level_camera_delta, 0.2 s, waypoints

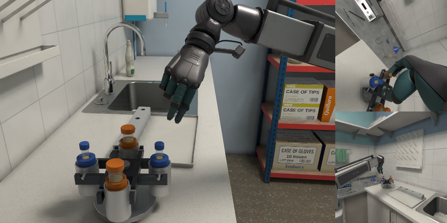R 21 226 582, -36 93 10, -22 2 -98, 46, tips 15 17 122, 24 78 123, 6 78 123, -8 31 78, -18 32 69. Base. Camera 465, 0 37 93, 100 0 0

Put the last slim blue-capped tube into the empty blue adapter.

R515492505500500500501t500500500i500500500m500500500r500500500l500500500 B500500500
